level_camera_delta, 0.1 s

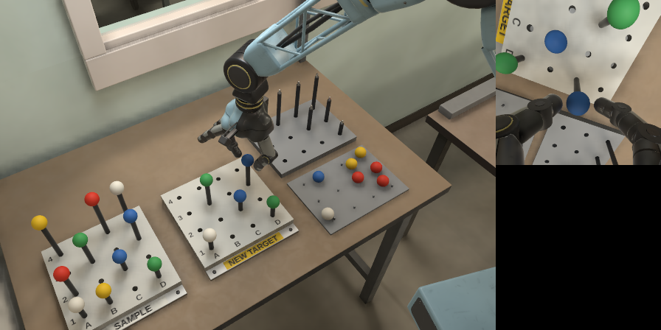R -14 826 728, -4 100 2, -79 -4 61, 41, tips 0 -33 176, 30 121 160, 0 31 178, -30 121 160. Base. Camera 1762, -1 76 65, 100 2 0

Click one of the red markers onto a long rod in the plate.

R516480502500500500501t500500500i500502498m500500500r500503497 B500500500
